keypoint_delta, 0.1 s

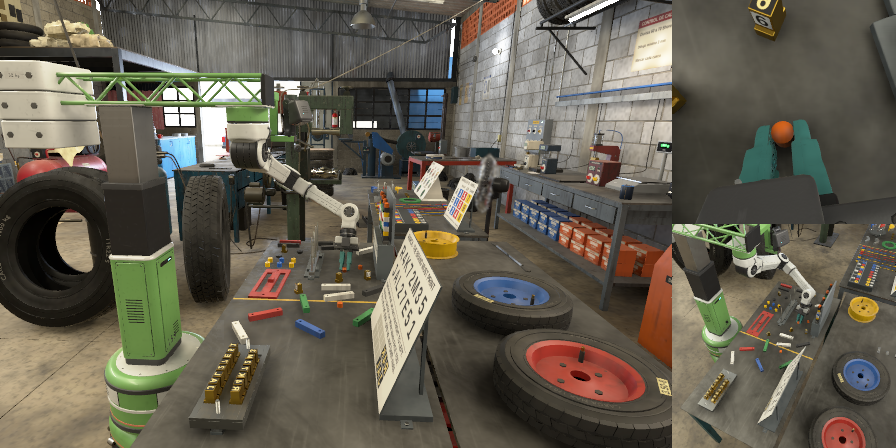R 41 568 1502, -9 89 -45, -98 0 19, 17. Base. Camera 588, 0 25 97, 100 -1 0

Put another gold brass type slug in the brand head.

R500502500514499497485499503 B500500500
